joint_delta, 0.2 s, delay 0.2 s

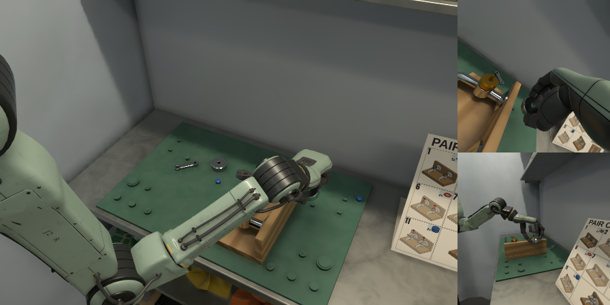R joints 27 5 109 24 -67 -33, 619 -163 139, 28 -6 -96, 96 10 27, 41, tips 19 26 148, 30 87 150, 8 86 150, -14 51 67. Torso joints 755. Base. Camera 7 -443 841, 56 49 -66, 64 -77 -3

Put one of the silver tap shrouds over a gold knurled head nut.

R444523569443404591486t500511498i499495499m500494498r500500500 B500500500
